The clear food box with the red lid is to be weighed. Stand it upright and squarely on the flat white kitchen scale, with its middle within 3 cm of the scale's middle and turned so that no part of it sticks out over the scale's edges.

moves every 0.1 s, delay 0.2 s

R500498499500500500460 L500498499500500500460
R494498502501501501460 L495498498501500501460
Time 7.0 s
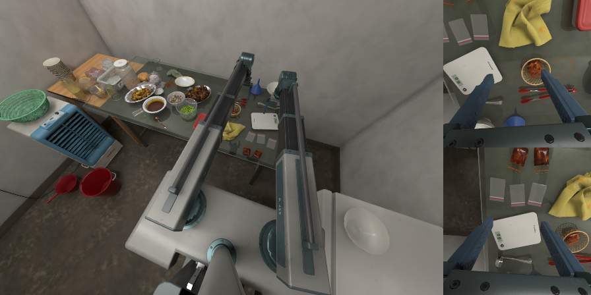C560 R575670409500600500406500535080e571607384 L530671447499600500406499534080e522607423

R486498507502501503460 L487498496503501502460
R473498513504502505500 L475497493505502504500
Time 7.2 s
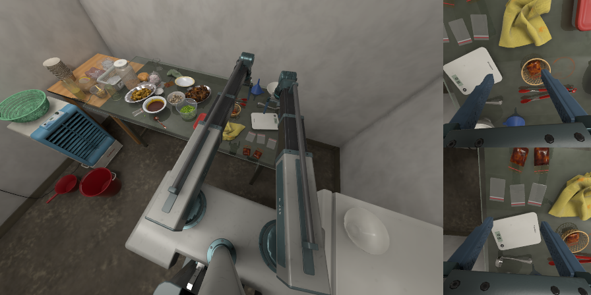C560 R575670409500600500406500535080e571607384 L530671447499600500406499534080e522607423

R462497519505504507500 L464497490506503506500
R453496524506505509460 L457496489507504508460
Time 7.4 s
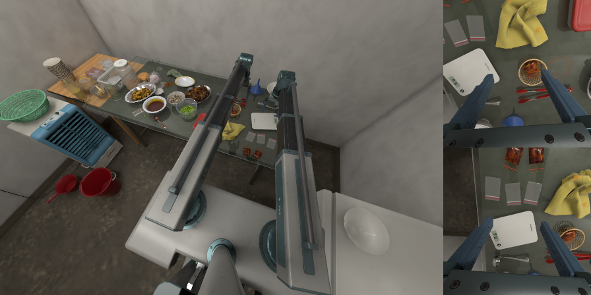C560 R571670411497600502407497536078e569607385 L527670447497600503407496535077e521607422

R449494527507506510460 L453494488508505509460
R448493527507506511473 L452493488509504509473
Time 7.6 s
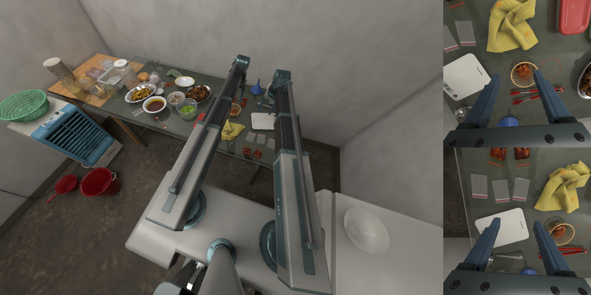C560 R562670416492599506408490539049e565607386 L518670444492599507408490537049e517607417

R448492527506505511500 L452492487509504509500
R449491527506505511500 L453491487508504510500
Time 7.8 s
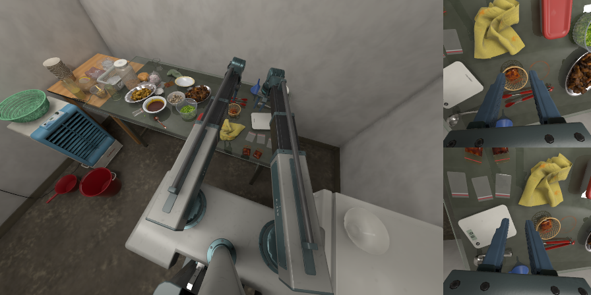C560 R551669422485598511411481542020e560607389 L508669442486598513410482540039e511607411

R449489527506506512500 L453490487508504510500
R449488525506505512500 L453488487508504510500
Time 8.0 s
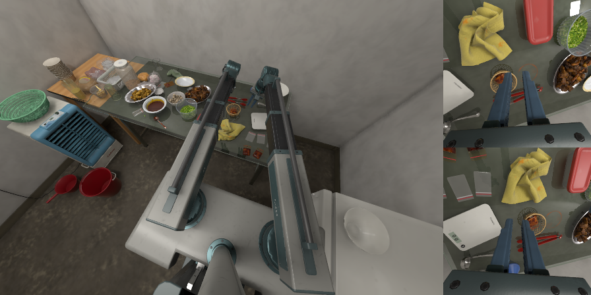C560 R540668428478596516415473545014e554607392 L498668439480596520413474541014e505607404

R449487526506505512500 L453487486508504510500
R451486526506505511500 L454486485508504510500
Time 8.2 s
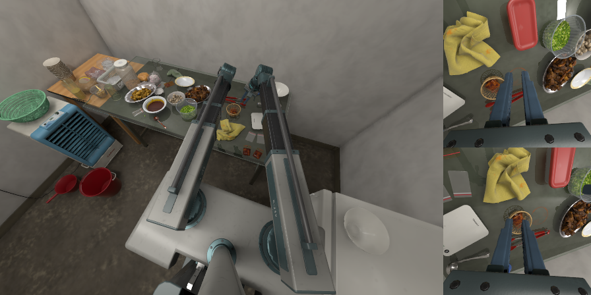C560 R530666434470593521420464547014e549607395 L488666437474593526416465542014e500607397

R451485525506505512500 L454485485508504510500
R451484524505505512500 L455484485507504510500
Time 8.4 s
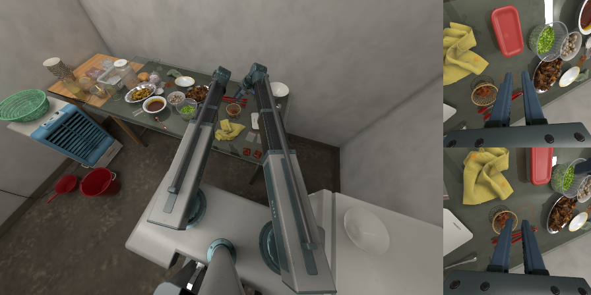C560 R519664440464589526425455548014e543607397 L478664434469589532420457542014e494607391

R452483524505505512500 L456483484507503511500
R453482524505504512500 L456482484507503511500
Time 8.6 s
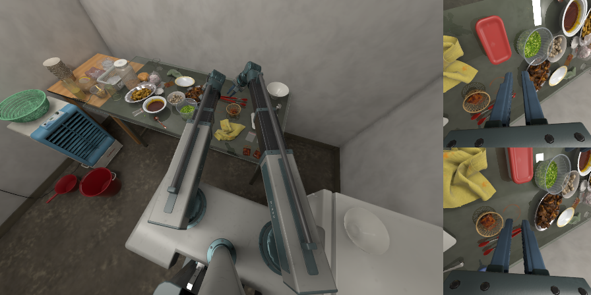C560 R508661445457585531431447549014e538607400 L468661431463585538425449542014e488607383

R453480524505504513500 L456481483507503511500
R455480522504504512500 L458481483507503510500
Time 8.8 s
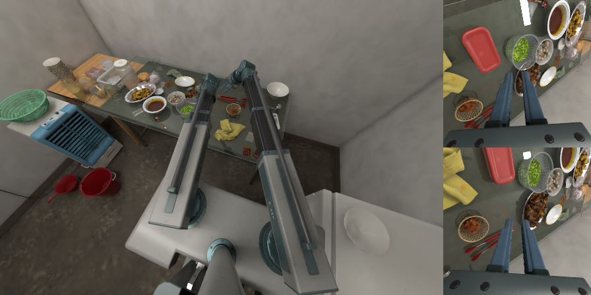C560 R498658451451580535437440549014e532607403 L459658428458580543430441541014e483607377

R458480521504504512500 L460480483507503510500
R465482517504503510500 L467482486506502509500
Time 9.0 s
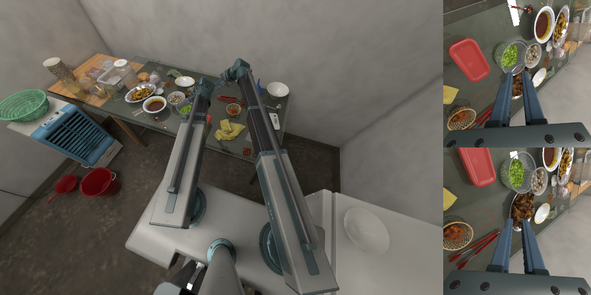C560 R488654456445574539444433549014e526607406 L449654424453574548436434540014e478607371

R475486512503502507500 L477486489504501507500
R486491506502501505500 L487491493502501504500
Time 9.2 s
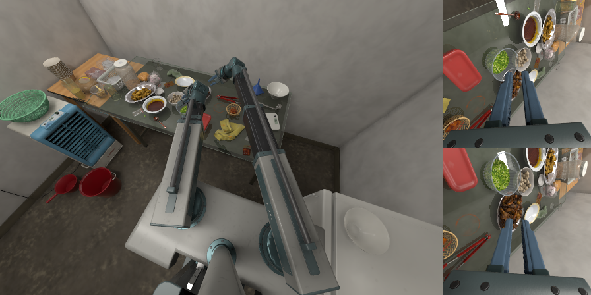C560 R479651461441568542451428549014e521607408 L441651421449568553442428538014e473607364

hold
R500497499
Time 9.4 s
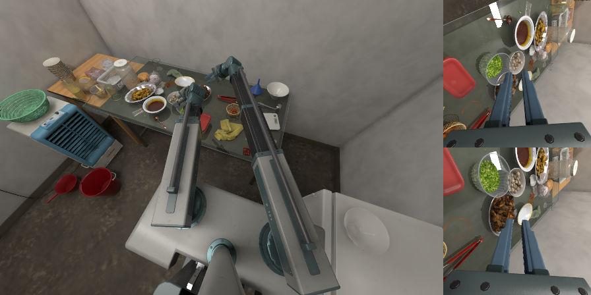C560 R475649463438565544455425548014e517607410 L437648419447565554445425536014e470607360

hold
hold
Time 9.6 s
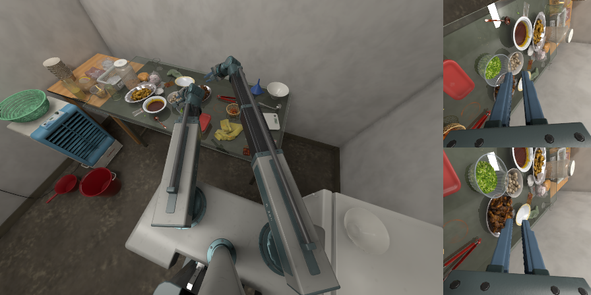C560 R474648463438564545456424548014e517607411 L436648419447564555446424537014e469607359

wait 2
L501497498501500500500
R500498498 L501497497
hold
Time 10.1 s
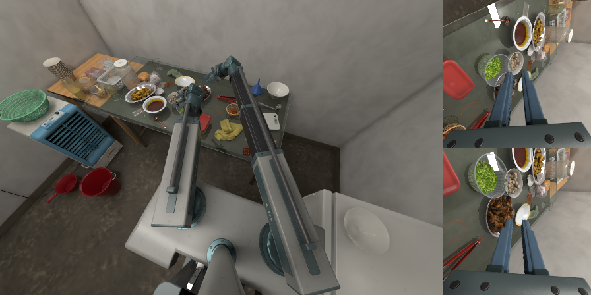C560 R474648463438564545456424548014e517607410 L436648419447564555446424537014e469607359

hold
hold
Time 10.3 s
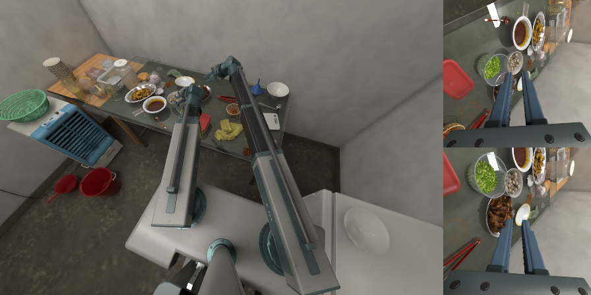C560 R474648463438564545456424548014e517607410 L437648419447564555446424536014e469607359

R501499499 L500499499
R501502499e500504500 L500502499e500504501
R501507499e500509500 L501507499e501509501
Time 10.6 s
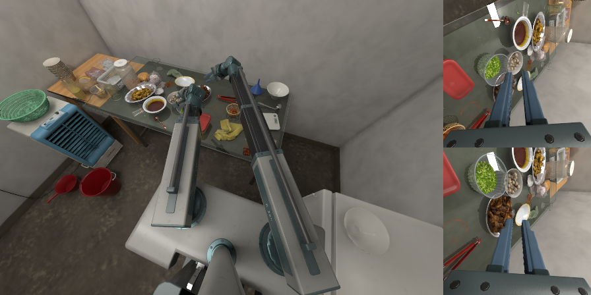C560 R474648463438564545456424548014e517607410 L437648419447564555446424536014e470607358

R500512499e500514500 L501512499e501514501
R500516499e499517500 L500516499e500517501
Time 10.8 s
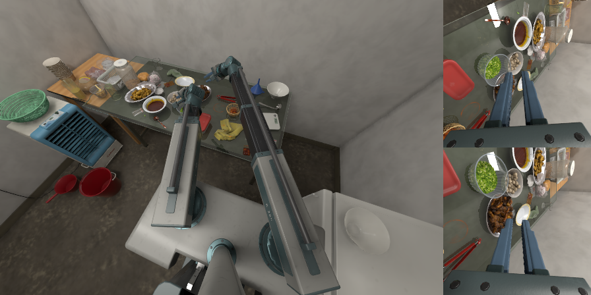C560 R474648463438564545456424548014e517607410 L436648419447564555446424536014e469607359

R500520498e499520500 L500520498e500520501
R501524498e499522500 L501524498e500522501
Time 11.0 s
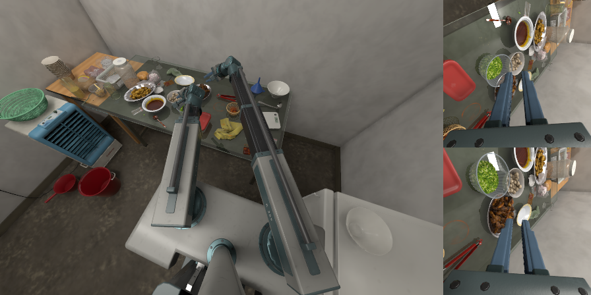C560 R474648463438564545456424548014e517607410 L437648419447564555446424536014e470607359

R501527498e498523502 L501527498e499523503
R500526499e498522502 L500526499e499522503
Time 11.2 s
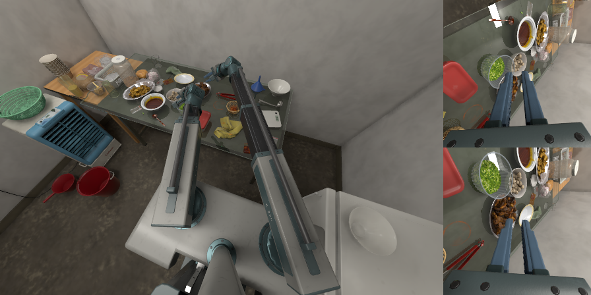C560 R474648463438564545456424548014e517606410 L436648419447564555446424536014e469606359

R500525499e498522501 L500525499e499522502
R501524499e499522500 L501524499e500522501
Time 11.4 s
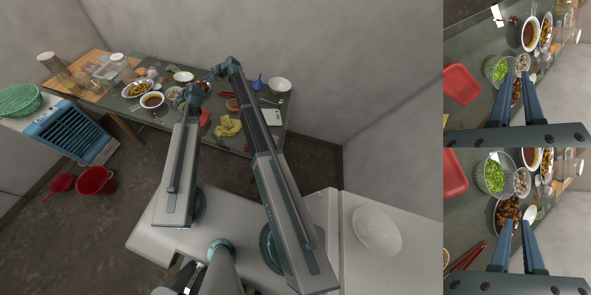C560 R474649463438565544455425549014e516606411 L437649419447565555445425537014e469606359

R501525499e499522500 L501524499e500522502
R501524499e499522500 L500524499e500522501
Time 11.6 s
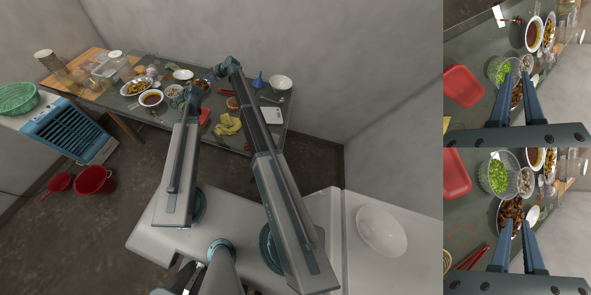C560 R474649463439566544455425549014e516606411 L436649419448565555445425537014e469606359

R501524498e499522500 L500524499e500522501
R501524498e500522500 L501524498e500522501
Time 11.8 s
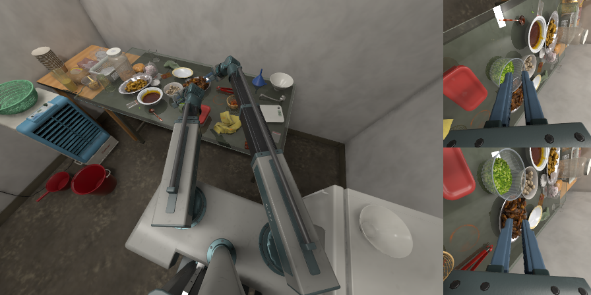C560 R474649463439566544455425549014e516606411 L437649419448566554445425537014e469606359

R501524499e499522500 L501524498e500522501
R500524499e499522501 L500524499e500522501
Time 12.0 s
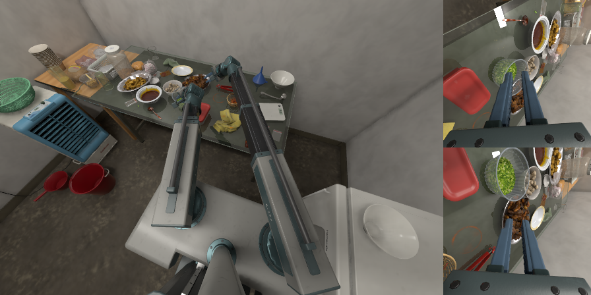C560 R474649463439566544455425549014e516606411 L436649419448566554445425537014e469606359

R500523499e499522500 L500523499e500522502
R500523499e499522500 L501523499e500522501
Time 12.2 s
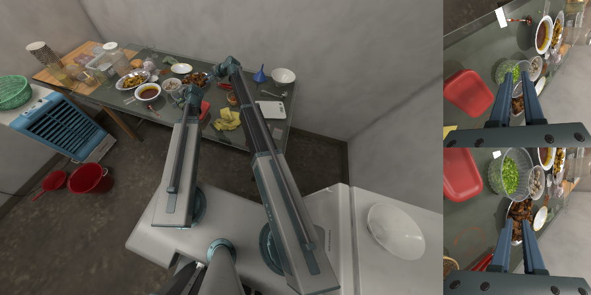C560 R474649463439566544455425549014e516606411 L437649419448566554445425537014e469606359

R501524499e499522500 L501524499e500522501
R501524499e500522500 L500524499e500522501
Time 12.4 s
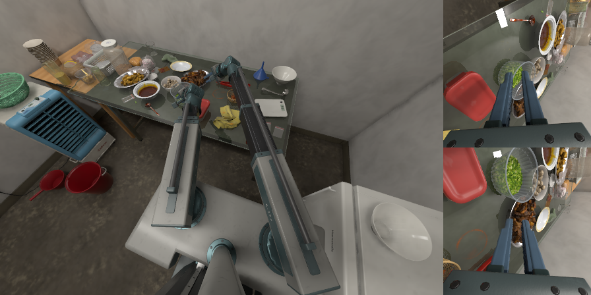C560 R474649463439565544455425549014e516606411 L436649419448565555445425537014e469606359

R501524499e500522500 L500524499e500522501
R501523499e500522500 L501523499e500522501
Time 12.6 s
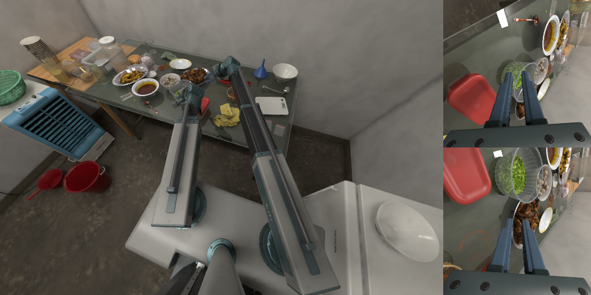C560 R474649463439566544455425549014e516606411 L437649419448565555445425537014e469606359

R500523499e499522500 L501523499e500522501
R500524498e499522500 L500524498e500522501
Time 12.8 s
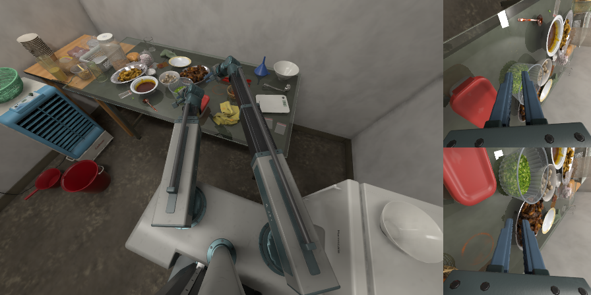C560 R474649463439566544455425549014e516606411 L436649419448565555445425537014e469606359

R500523498e499522500 L500523498e500522501
R501522499e500522500 L500522499e501522501
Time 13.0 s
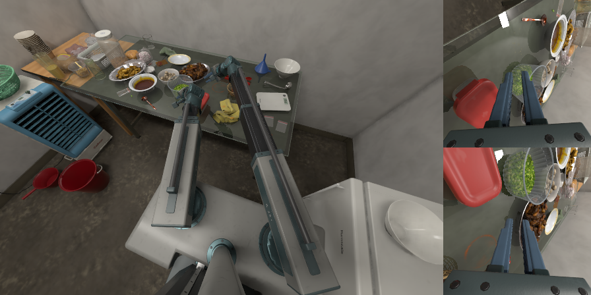C560 R474649463439565544455425549014e516606411 L437649419448565555445425537014e469606359

R501519499e501522499 L501519499e502522500
R501514499e501518499 L501514499e502518500
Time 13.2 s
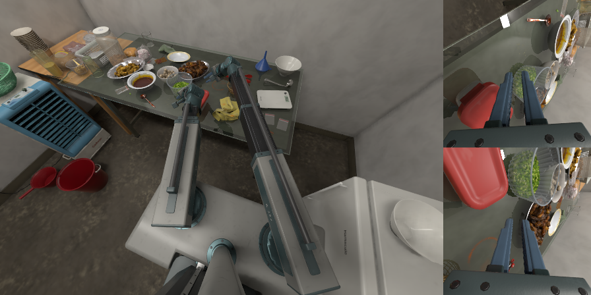C560 R474649463438565544455425549014e516606411 L436649419447565555445425537014e469606359

R500508499e500511499 L501508499e501511500
R500502499 L500502499
